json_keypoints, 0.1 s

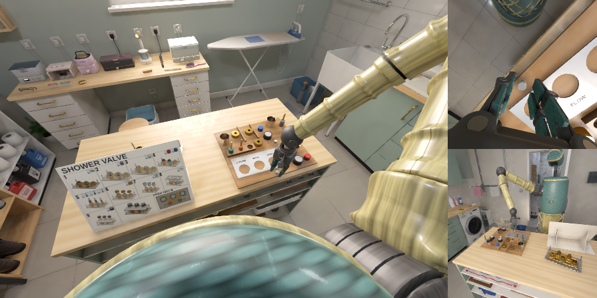R 492 -405 909, -1 -1 -100, 86 51 -1, 34. Base. Head -16 50. Camera 124 -22 1615, 61 -17 -77, -27 -96 0
{"arm": {"points": [492.4, -403.9, 1029.0, 468.1, -418.8, 909.3, 515.1, -391.3, 908.7]}, "base": [0.0, 0.0, 0.000], "head": [-0.277, 0.877]}

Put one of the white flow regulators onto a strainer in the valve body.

{"arm": {"points": [492.4, -404.6, 1016.5, 468.3, -419.5, 896.7, 515.3, -391.9, 896.3]}}
